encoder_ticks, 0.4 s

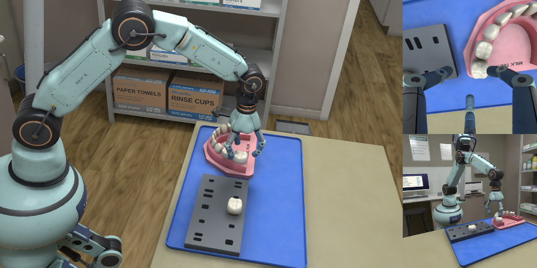R joints -1 29 85 0 56 -33, 540 10 111, 1 0 -100, 83 55 1, 68, tips 0 -42 146, 36 21 146, -36 21 147. Torso joints 228. Base. Camera 246 -971 905, 13 80 -59, 99 -13 5
2036,2375,3013,2047,2686,1678,68,0,-42,146,36,21,146,-36,21,147,228,0,0,2048

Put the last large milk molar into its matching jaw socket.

2141,2337,3066,2069,2674,1566,68,0,-43,146,36,21,146,-36,21,146,228,0,0,2048
